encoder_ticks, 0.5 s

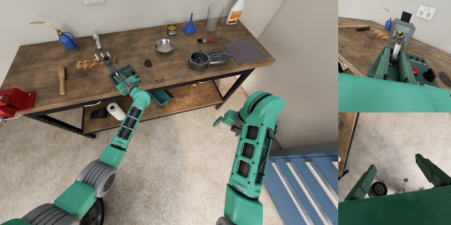R joints -8 -1 74 36 126 140 134, 525 -161 949, 0 0 -100, 0 -100 0, 104. L joints 6 -9 44 59 72 77 63, 552 514 984, 32 95 -4, 95 -32 0, 23. Torso joints 296. Camera 254 26 1497, 38 18 -91, 44 -90 0
1955,2035,2886,2462,3482,3640,3575,104,2116,1950,2546,2715,2873,2928,2767,23,296

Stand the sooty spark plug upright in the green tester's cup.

1955,2034,2887,2462,3482,3641,3574,104,2115,1952,2542,2711,2866,2933,2770,35,296
